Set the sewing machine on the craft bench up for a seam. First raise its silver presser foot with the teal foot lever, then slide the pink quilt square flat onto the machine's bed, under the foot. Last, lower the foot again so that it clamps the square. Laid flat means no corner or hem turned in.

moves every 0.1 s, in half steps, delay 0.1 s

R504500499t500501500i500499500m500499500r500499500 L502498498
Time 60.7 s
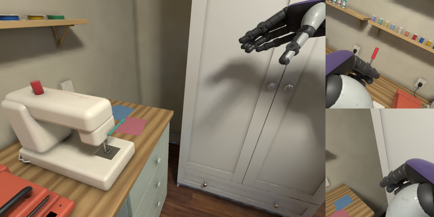C530 R590523405427568492478488597168t526482716i537682718m507683719r478684713l451681680e714578406 L469527231473554580595503530168t526518716i537318718m507317719r478316713l451319680e559592128

R494500499502500500500t500509501i500491501m500491500r500491500l500494504e504484511
R480504501504500501500t500512501i500485501m500488500r500488500l500491505e523464522
R458514500508500499500t500515501i500487500m500488500r500488500l500494503e519458525
R436526499512498498500t500513500i500489500m500488500r500488500l501496502e493468519
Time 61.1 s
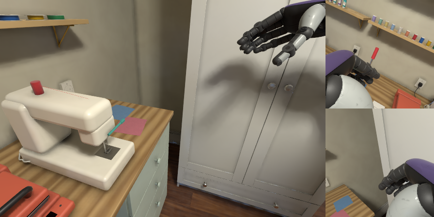C530 R586524404428569493478487597147t526495718i537666720m507671719r478671713l451673684e717573409 L469527230473554580595503530168t526519716i537318718m507317719r478316713l451319680e559592128

R501498504500502502500t500512500i500489500m500488500r500488500l501491504
Rt500512500i500488500m500488500r500488500l500488505
Rt500513500i500488500m500488500r500488500l500489504 L502498500
R504498503t500511500i500488500m500488500r500488500l500489502
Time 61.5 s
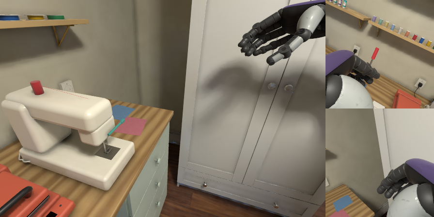C530 R586524405428569493479487597115t526512718i537651719m507655719r478655713l452658690e717573409 L469527231473554580595503530168t526519716i537318718m507317719r478316713l451319680e559592128

Rt500510500i500488500m500488500r500488500l500488501
Rt500510500i500488500m500488500r500488500l500488500
Rt500510500i500488500m500488500r500488500l500489500
Rt500509500i500488500m500488500r500488500l500489500
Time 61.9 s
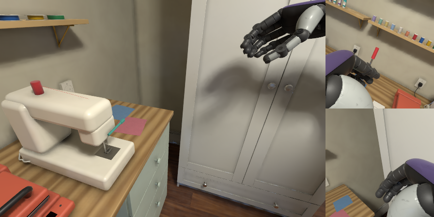C530 R586524405428569493479487597082t526527718i537633720m507636719r478636713l452640691e717574409 L469528231473554580595503530168t526519716i537318718m507317719r478316713l451319680e559592128

Rt500509500i500488500m500488500r500488500l500489500
Rt500509500i500488500m500488500r500488500l500489500
Rt500509500i500488500m500488500r500488500l500489500
Rt500510500i500494500m500488500r500488500l500489500
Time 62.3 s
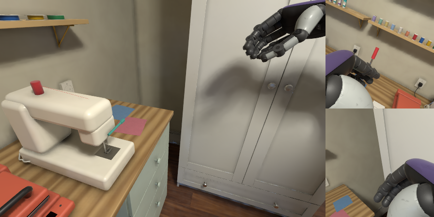C530 R586524405428569493479487597057t526537718i537619720m507622719r478622713l452627691e717574409 L469528231473554580595503530168t526519716i537318718m507317719r478316713l451319680e559592128

Rt500510500i500494500m500495500r500495500l500495500
Rt500511500m500495500r500496500l500495500
Rt500502499i500496499m500498499l500496500
Rt501510497i500493498m500494498r500498500
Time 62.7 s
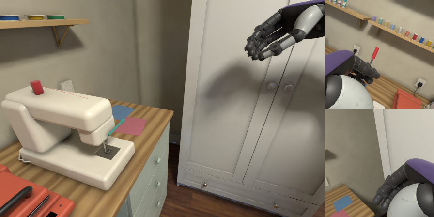C530 R586524405428569493479487597039t527548718i537613719m507614719r478615713l452618691e717574409 L469528231473554580595503530168t526519716i537318718m507317719r478316713l451319680e559592128

Rt500502500i500499500m500499500r500499500
R502500500t500510499i500496500m500498500
R500500500t501516496i500493498m500497499
R496504499502500500500t500498500i500502500m500500501
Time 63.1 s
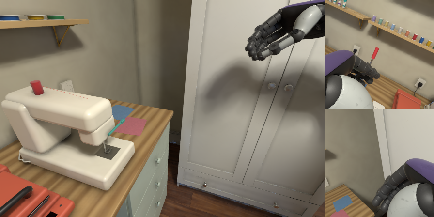C530 R586524405428569493479487597022t527560715i537606718m507610718r478614713l452617691e717574408 L469527231473554580595503530168t526519716i537318718m507317719r478316713l451319680e559592128

R490506499502500498500t499491502i500507501m500502501
R486510496t499489503i500507502m500503501
R482510497502500498500e475494504
R480516499505500497500t500499501e471498504
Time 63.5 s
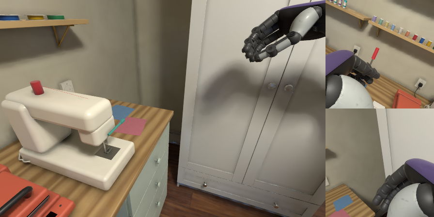C530 R582527404429570495478486597035t526551717i537613719m507613719r478614713l452617691e716573409 L469527231473554580595503530168t526519716i537318718m507317719r478316713l451319680e559592128

R474518496505500497500e469498504
R502500502500500500500
hold
hold
